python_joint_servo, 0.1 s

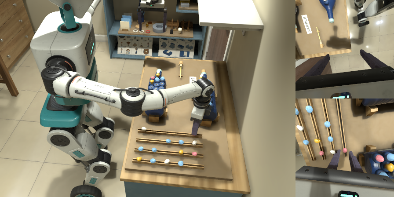R joints 88 24 -96 50 -87 83 -131, 618 -238 77, 0 0 -100, 39 92 0, 36. L joints 129 66 -116 99 106 -98 114, 431 383 253, 0 0 -100, -99 12 0, 128. Torso joints 340. Base. Camera 385 -976 988, 1 72 -69, 100 -1 0
right.servo_j([1.529, 0.422, -1.676, 0.874, -1.522, 1.451, -2.289])
right.gripper.move(0.036)
left.servo_j([2.253, 1.153, -2.028, 1.732, 1.856, -1.703, 1.984])
left.gripper.move(0.128)
torso.move(0.340)
base.move(0.000, 0.000, 0.000)

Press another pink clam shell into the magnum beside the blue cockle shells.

right.servo_j([1.526, 0.421, -1.676, 0.873, -1.523, 1.448, -2.290])
